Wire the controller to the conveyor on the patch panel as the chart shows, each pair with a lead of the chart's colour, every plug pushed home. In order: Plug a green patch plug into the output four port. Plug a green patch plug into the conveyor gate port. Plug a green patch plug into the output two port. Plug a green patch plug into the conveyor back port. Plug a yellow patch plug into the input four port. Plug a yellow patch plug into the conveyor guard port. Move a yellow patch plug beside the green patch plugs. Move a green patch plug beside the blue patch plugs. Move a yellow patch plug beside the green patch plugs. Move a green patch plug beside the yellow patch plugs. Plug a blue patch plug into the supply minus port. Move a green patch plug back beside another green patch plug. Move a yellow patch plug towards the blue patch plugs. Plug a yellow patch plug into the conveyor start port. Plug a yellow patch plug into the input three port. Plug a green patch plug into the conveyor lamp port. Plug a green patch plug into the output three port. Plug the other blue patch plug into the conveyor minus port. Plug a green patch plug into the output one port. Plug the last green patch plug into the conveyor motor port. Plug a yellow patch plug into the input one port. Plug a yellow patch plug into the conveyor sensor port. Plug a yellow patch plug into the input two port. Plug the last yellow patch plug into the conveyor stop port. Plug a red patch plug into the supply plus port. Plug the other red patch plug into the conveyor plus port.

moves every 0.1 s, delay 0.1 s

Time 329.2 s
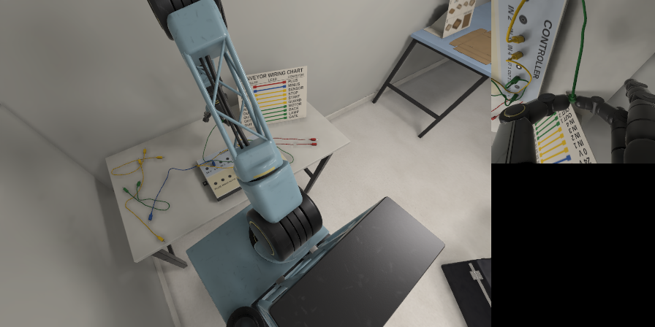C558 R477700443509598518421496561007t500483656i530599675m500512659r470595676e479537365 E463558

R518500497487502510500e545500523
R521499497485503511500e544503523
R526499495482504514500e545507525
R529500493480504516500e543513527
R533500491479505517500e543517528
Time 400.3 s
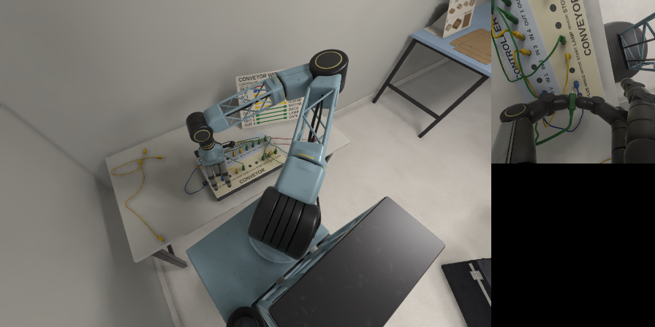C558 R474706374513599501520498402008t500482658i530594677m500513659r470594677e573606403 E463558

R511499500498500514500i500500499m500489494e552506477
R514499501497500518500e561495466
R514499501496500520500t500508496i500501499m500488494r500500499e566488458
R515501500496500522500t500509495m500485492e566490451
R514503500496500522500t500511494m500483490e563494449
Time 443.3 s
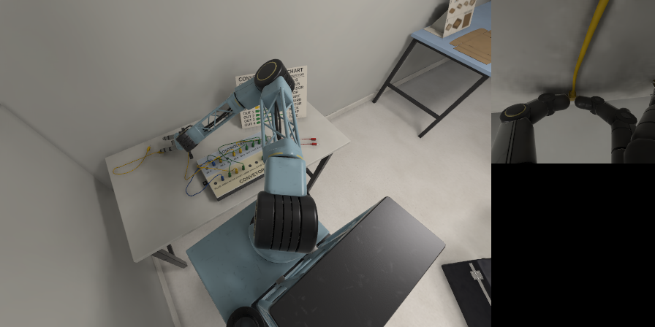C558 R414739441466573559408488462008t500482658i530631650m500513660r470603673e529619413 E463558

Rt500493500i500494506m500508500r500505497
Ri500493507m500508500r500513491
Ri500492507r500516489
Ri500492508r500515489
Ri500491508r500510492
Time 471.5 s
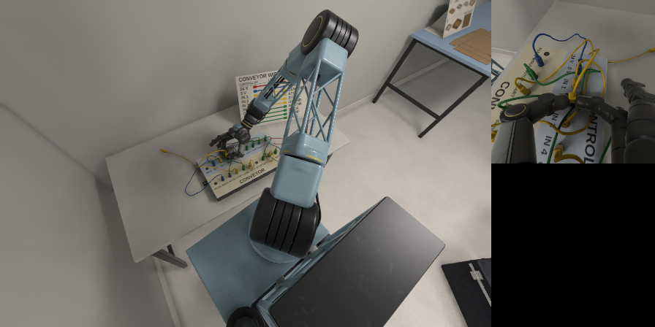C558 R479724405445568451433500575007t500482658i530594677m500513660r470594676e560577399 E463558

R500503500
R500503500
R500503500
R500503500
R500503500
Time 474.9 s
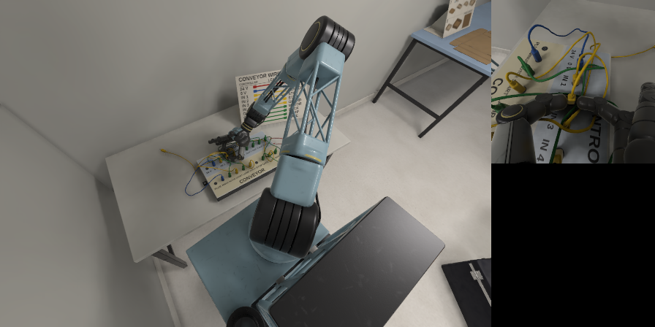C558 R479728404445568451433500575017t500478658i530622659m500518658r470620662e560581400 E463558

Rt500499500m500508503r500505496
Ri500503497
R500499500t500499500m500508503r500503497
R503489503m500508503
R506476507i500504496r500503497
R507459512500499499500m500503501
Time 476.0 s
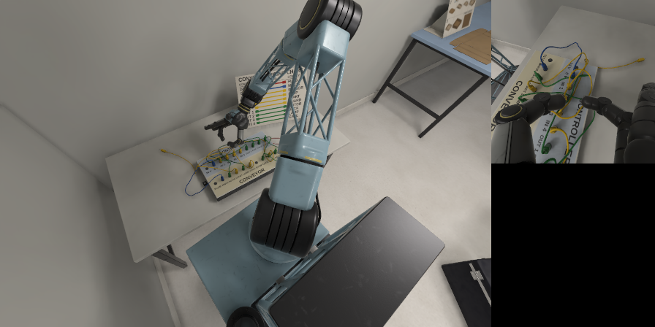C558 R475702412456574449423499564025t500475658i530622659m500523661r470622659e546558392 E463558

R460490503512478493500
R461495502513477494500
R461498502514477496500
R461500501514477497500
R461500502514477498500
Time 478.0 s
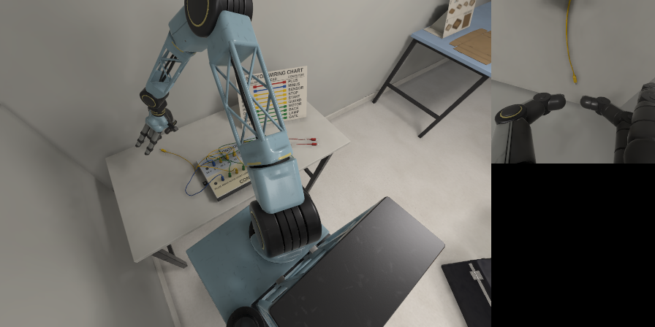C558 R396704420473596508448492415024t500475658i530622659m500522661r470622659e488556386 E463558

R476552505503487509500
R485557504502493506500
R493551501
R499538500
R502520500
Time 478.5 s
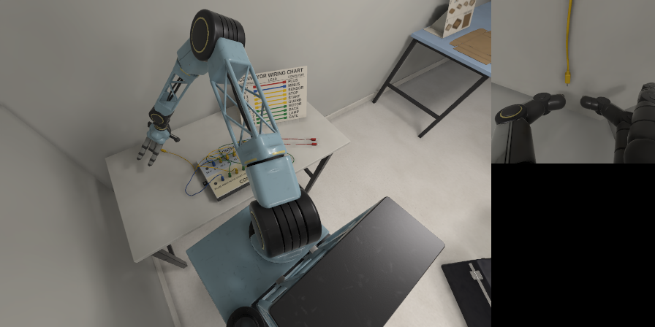C558 R386729422462592506464491407024t500475658i530622659m500522661r470622659e483577395 E463558

hold
R501501500
hold
hold
hold
R500503501502501505500
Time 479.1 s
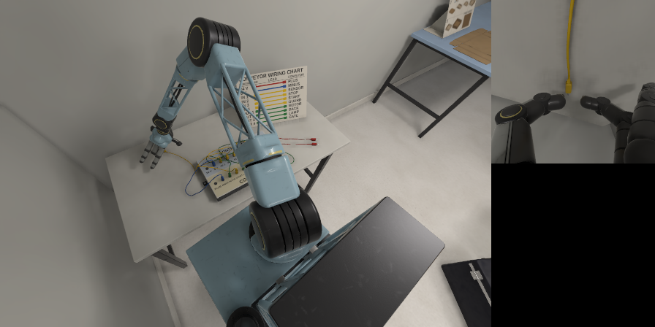C558 R386733422461592507464491407024t500475658i530622659m500522661r470622659e481578395 E463558

R501506502504502510500
R502509501505502514500
R501510502506502516500e482501492
R502510503507503516500e485507496
R503509504507503514500e489510499
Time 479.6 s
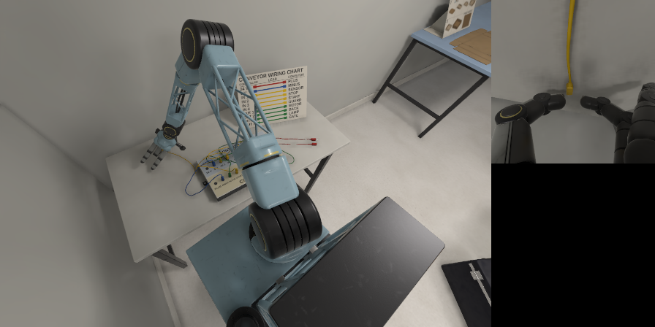C558 R386736423443581514463491408024t500475658i530622659m500522661r470622659e475578392 E463558

R503507503505502510500
R501507501
R500507501501501502500
R500506500
R501505500t500502500i500503498m500496500r500503497
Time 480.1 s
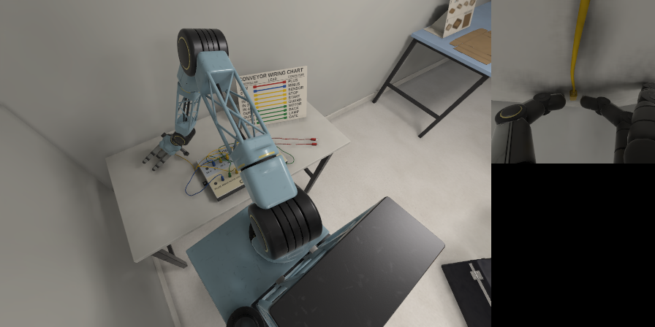C558 R386739424435573520461491408024t500475658i530623659m500522661r470622659e473582393 E463558

R501506500t500504500m500494500
hold
R500505498t500504500m500494499r500503497
Rm500494499
Rt500503501m500495500
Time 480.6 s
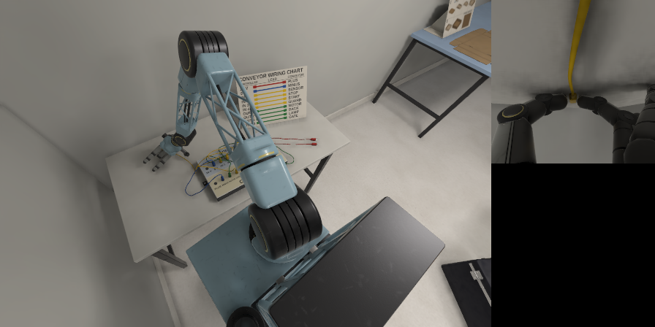C558 R386740424434573520461491408013t500479657i530626656m500515660r470621660e473583394 E463558

Rt500500501m500499500
Rt500503499i500496503m500493496r500502498
Rt500508495i500493506m500485490r500499501
Rt500513492m500478485r500495504
Rt500512493i500493506m500480487r500493505
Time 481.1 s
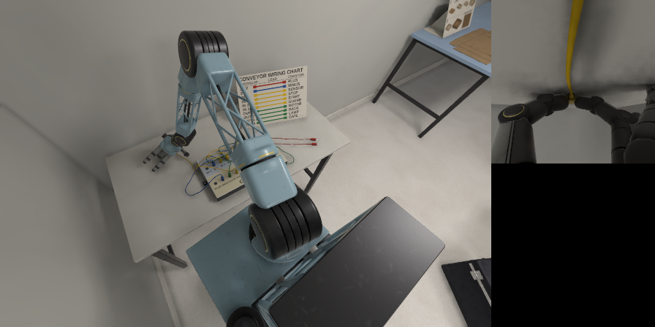C558 R386740424434573520461490408007t500481656i530624657m500512659r470619662e474583394 E463558

Rt500513494i500493506m500479488r500492506
Rr500492506
R501497500i500493506r500492505
R502485502i500492506m500479487r500495503
R505467503
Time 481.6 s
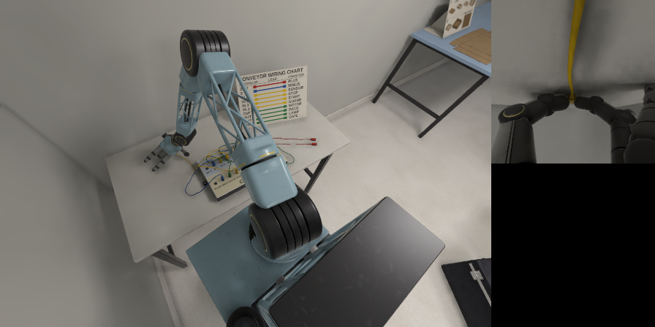C558 R387738424434573520461490408007t500482657i530619661m500511659r470606671e475581393 E463558

R510449503501499498500t500512494i500492506m500480488r500496502
R516444503500498497500t500509496i500492505m500484491r500494503
R519453501499496495500t500511494i500492505m500482489
R521464499498495493500t500512493i500492505m500480487r500495503
R521470498497495492500t500513493i500492505m500479487r500495502
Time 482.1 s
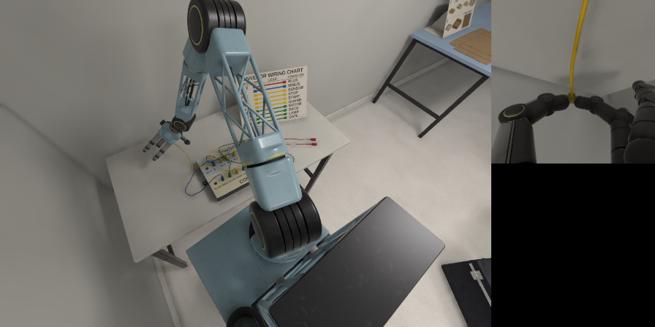C558 R395715425439577517465493407007t500482657i530608669m500511659r470600674e489561389 E463558

R524475495497494492500t500514493i500493504m500478486
R526481494497493491500i500492504
R526484494497493490500i500493504r500498501e556504513
R527485492497493489500e545501507
R535486484496489486500i500496502e537496501
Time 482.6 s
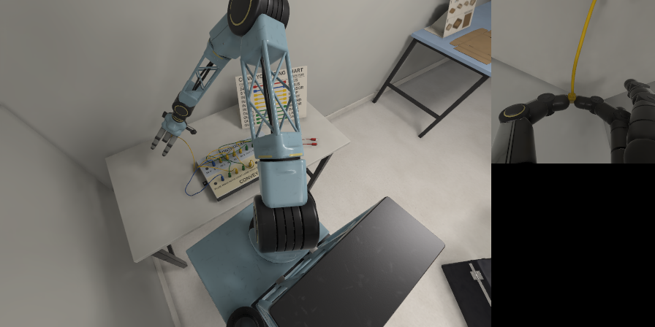C558 R408705421451587508474494404006t500482657i530597675m500512660r470595676e514557393 E463558

R545489479497486482500e531492497
R551492475497484480500e522489494
R553497473498484479500e512487492
R554499472499484480500
R555500471500484481500
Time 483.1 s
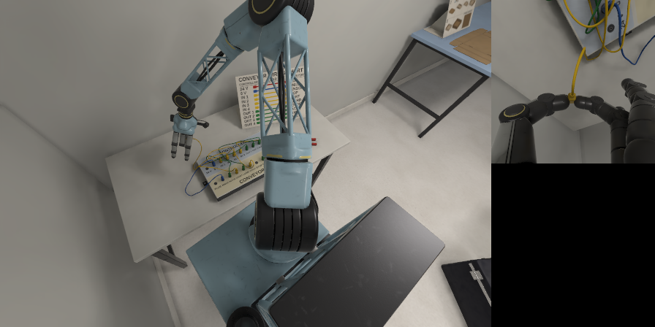C558 R434702408482598497498496400006t500482657i530595676m500512660r470595676e524550389 E463558

R556500472501484481500
R556500474502484481500
R558500477503484482500
R559499479504484482500
R561499484505484481500e486482482
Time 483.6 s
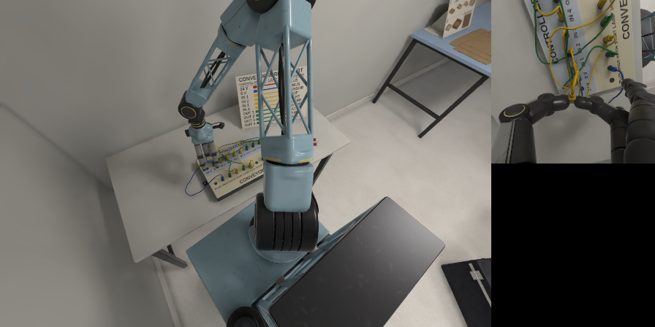C558 R465702396512599501526498403006t500482657i530595676m500512660r470595676e520538379 E463558

R561500488507484481500e484485484
R561500494508485481500e483489487
R561499499509485481500e481493490
R560499505511486481500e481498496
R560499510512486481500e482505502
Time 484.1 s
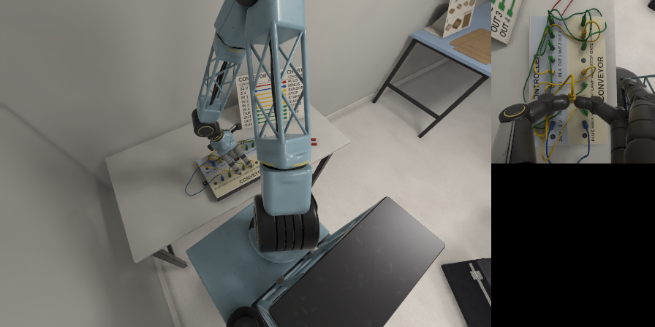C558 R497702394539589522551499414006t500482657i530595676m500512660r470595676e513533373 E463558

R559499515513487481500e485512510
R556500518514488483500e489518516
R545500518512491486500e492519517
R533500515509494490500e495517515
R517499509506496494500e497511510
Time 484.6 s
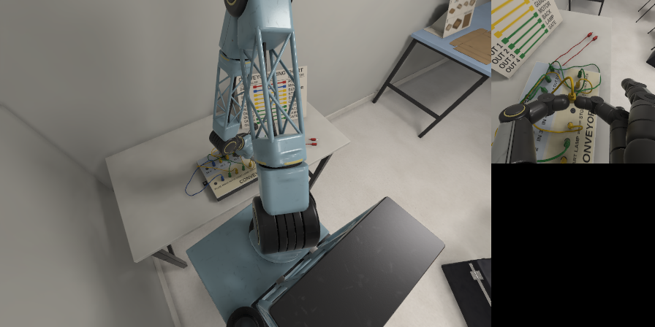C558 R522701402553571546566500425006t500482657i530595676m500512660r470595676e509539378 E463558

hold
Rt500513493i500499501m500479488r500499500
Rt500509496i500497501m500484492r500497501
Rt500506497m500489495
Ri500499501r500499500
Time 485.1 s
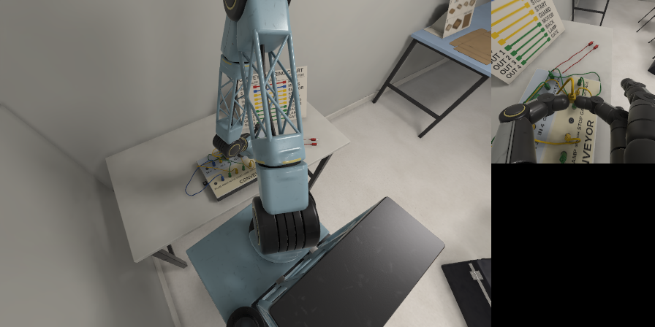C558 R524701403554568549567500426007t500482657i530592677m500512660r470593677e509541380 E463558

R499500499i500501500r500501500
R493502492
R486507484500501499500
R485523484
R488539489i500501499r500500499e480545530
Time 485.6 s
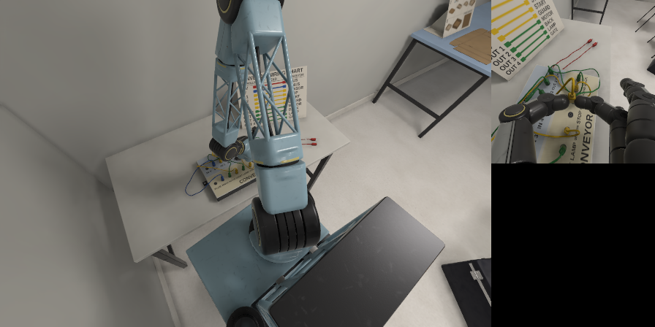C558 R519705399555568549566500425007t500482657i530593677m500512661r470594677e503546383 E463558

R495542495t500507496m500488493e486548531
R499535499t500507497m500489494e490540524
R500521499t500508496m500487492r500501500e494525514
R500509500t500509495i500501500m500485491r500501500
R500501500t500510495m500484490
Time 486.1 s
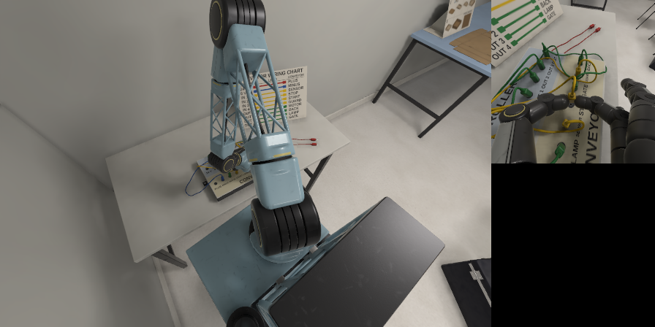C558 R518720397556568549566500425007t500482657i530594676m500512660r470594676e498563393 E463558

Rt500507497i500499501m500489494r500499501
hold
R500500500i500499500
hold
R500502499
R499504499
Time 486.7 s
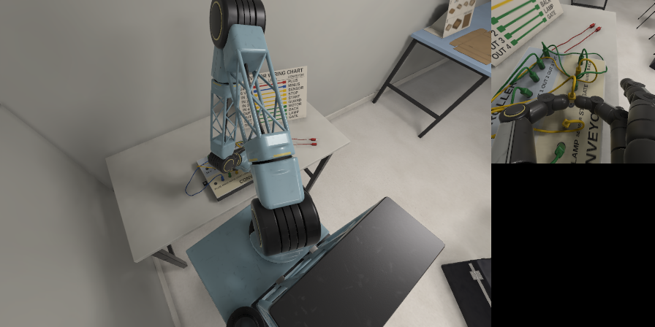C558 R518720397555568549566500425007t500482658i530593677m500512660r470594677e498563393 E463558

R499505499
R499505500
R500505500i500501500r500501499
R500505500
R500504500
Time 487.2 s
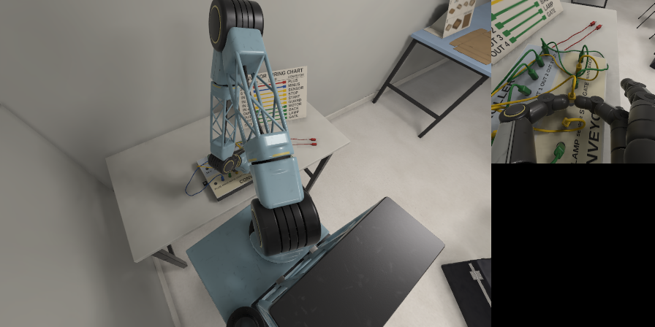C558 R518723397555568548566499425007t500482658i530594676m500512661r470594677e496566395 E463558

R500503500
R500503500
R500503500
R500503500
R500503500
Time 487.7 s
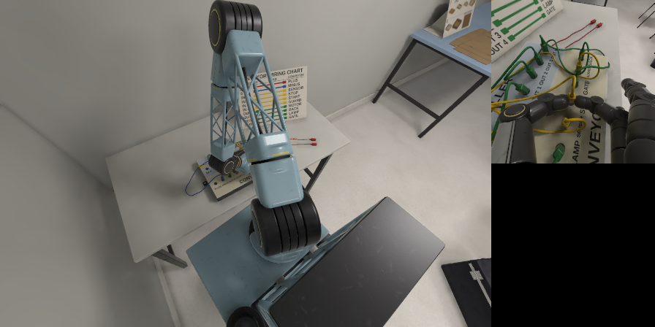C558 R518725397555568549566500425007t500482658i530595676m500512661r470594676e496568396 E463558

hold
R500503500
R500503500
R500504500t500508496m500488493
R500504501t500509495m500485491
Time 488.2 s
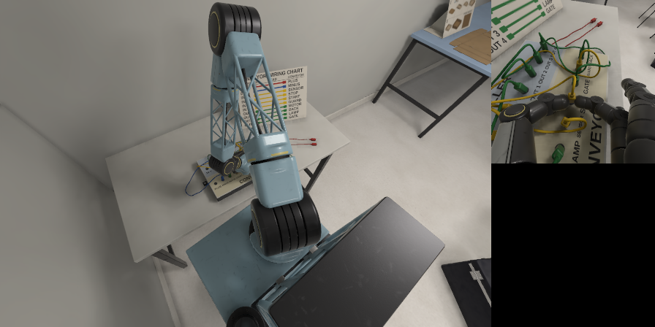C558 R518726397555568549566500425007t500482658i530595676m500512660r470594676e495570396 E463558

R501504501t500510495m500483490
R501504501t500512494m500481489
Rt500513493m500479487
R500499500t500514492m500477485
hold
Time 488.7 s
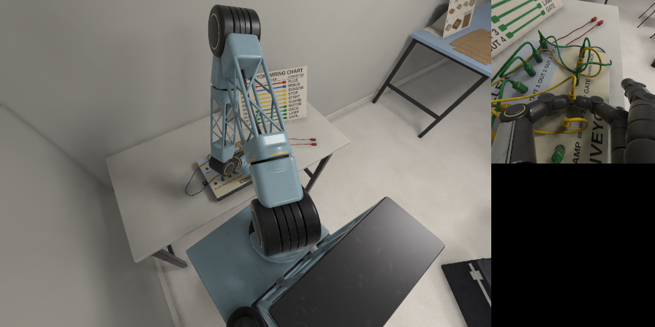C558 R518727397555568549566500425007t500482657i530595676m500512660r470594676e495570397 E463558

hold
hold
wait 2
R500502501
R500505501
R500508501
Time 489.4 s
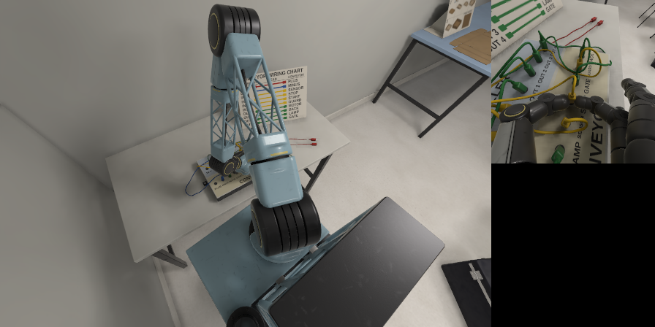C558 R518727397555568549566500425006t500482657i530595676m500512660r470594676e495571397 E463558

R500510501
R500511502
R500510501
hold
R501507502
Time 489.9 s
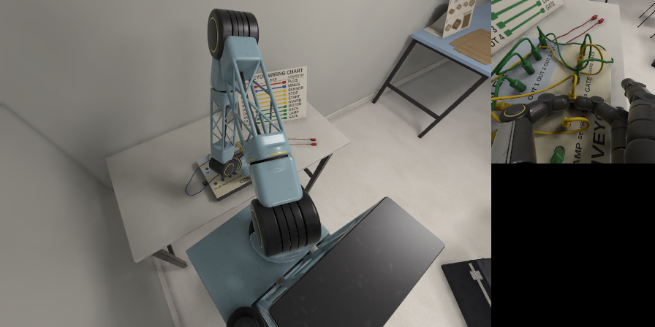C558 R518730397555568549566500425006t500482656i530595676m500512659r470594676e494573398 E463558

hold
hold
R501503502t500507497m500487494
R501500502t500500501m500499500
R501499502t500499500m500500501
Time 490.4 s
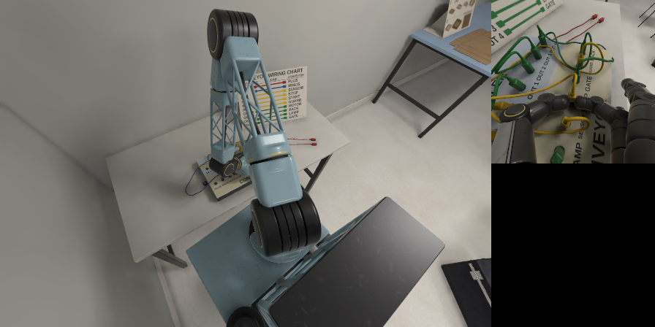C558 R518729397555568548566499425007t500482657i530595676m500512660r470594676e494573397 E463558

Rm500501500
Rt500499499
Rt500498499m500501499
Rt500494500i500502499m500504499r500502499
Rt500493501i500515492m500508500r500515492
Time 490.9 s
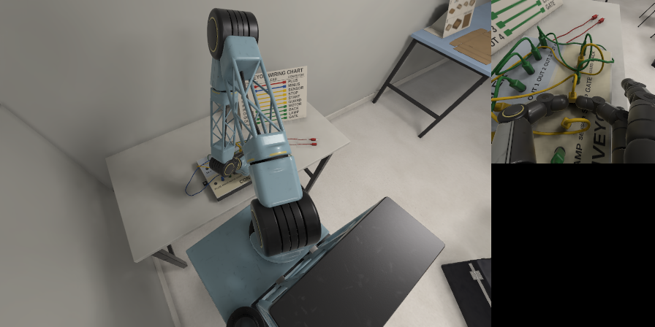C558 R518729397555568549566500425013t500479656i530595676m500515660r470595676e494573397 E463558

Rt500495501i500517491m500508500r500517491
Rt500499501i500519488m500503501r500517490
Rt500499501i500516489m500502501r500515490
Rt500501500i500513490m500501500r500513490
Rm500501500r500510492
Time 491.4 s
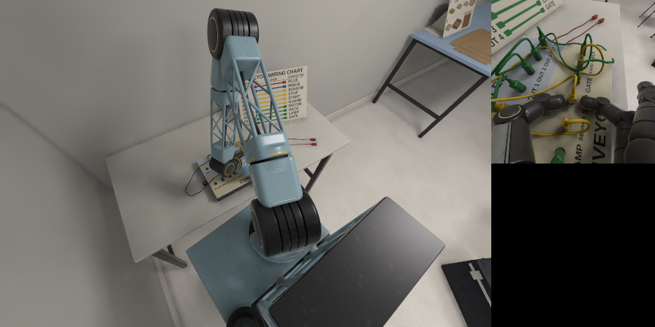C558 R518729397555568548566500425024t500475657i530621660m500522660r470619662e494573397 E463558

Ri500503497
Rt500500501i500503497
Ri500504496
R500498499
R497487497e502488494
R493473494i500505496e502473487
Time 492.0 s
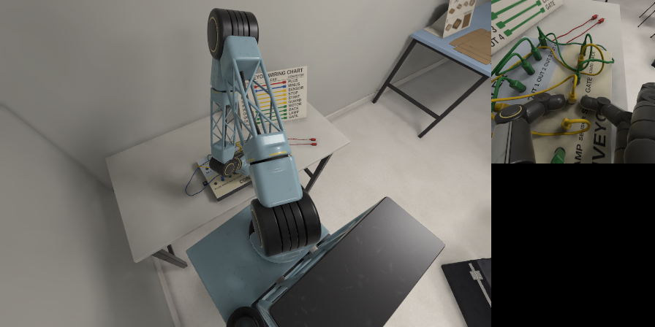C558 R518729397555568548566500425024t500475658i530621660m500522660r470624658e495571396 E463558

R493460492500501500500e504458478
R493453491500502501500e514451474
R498452494499505501500i500501499e524448471
R506456499498512503500e531448468
R513462504496519504500e535451467
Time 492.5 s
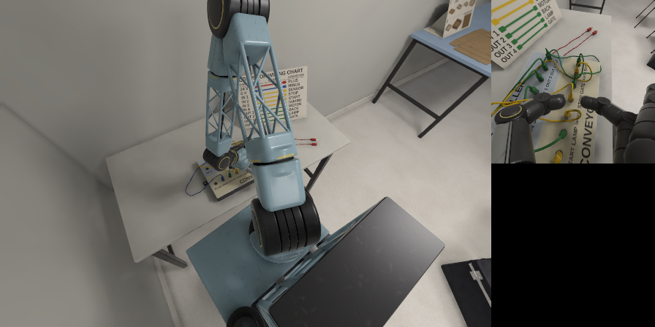C558 R515707394556569545563500422024t500475658i530625656m500522660r470624657e503546383 E463558

R518470508496524506500e538460471
R521479511496527508500e540471478
R523487513496528509500e541482486
R523491513496529509500e540489491
R523494513497529509500e538495494
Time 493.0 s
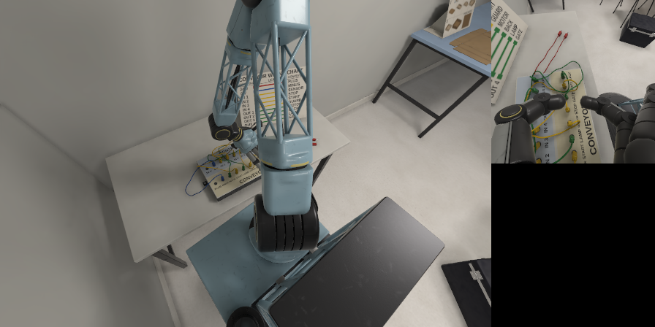C558 R525695397560579514523500403024t500475658i530625657m500522660r470624657e523532372 E463558

R522497513498529509500e537498496
R522498513500528509500e537500498
R522499513501528509500
R522500512502528509500
R521501512502528509500
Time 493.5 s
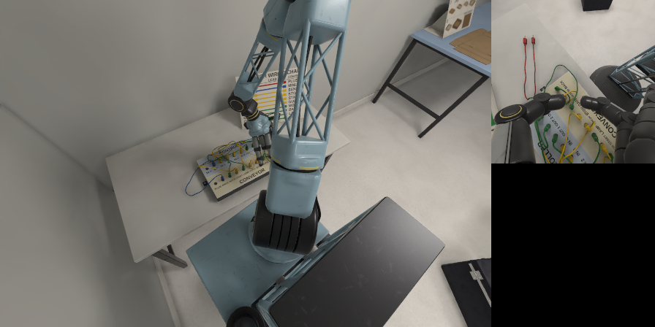C558 R536694403546587485472499404024t500475658i530625657m500522660r470624657e542532371 E463558

R521500512503528509500
R522500512504528509500
R522500511505528508500
R521500511506528507500
R520500511507528507500
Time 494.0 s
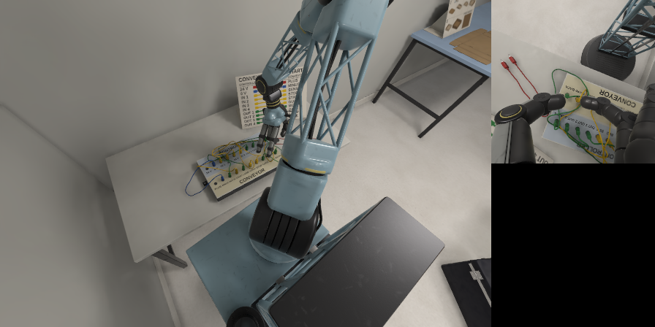C558 R547694409521594474428497430024t500475658i530625657m500522660r470624657e558532367 E463558

R521500511507528506500
R521500511508528505500e526500486
R520500512508528505500e524499486
R520500511509528504500e519497486
R521500510509528503500
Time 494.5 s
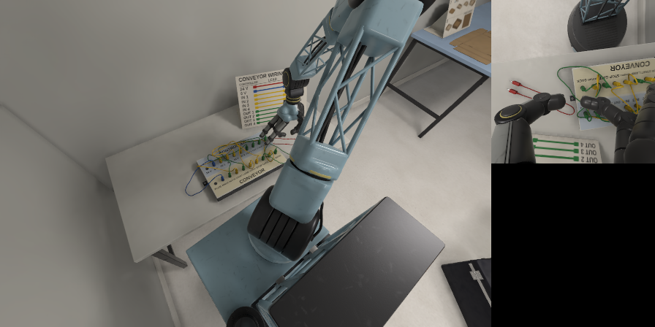C558 R557694416500598482403495474024t500475658i530625657m500522660r470624657e569532361 E463558

R520500510509528502500
R520499510509528501500
R520500510509528499500
R519500510509528499500
R519500510509528498500
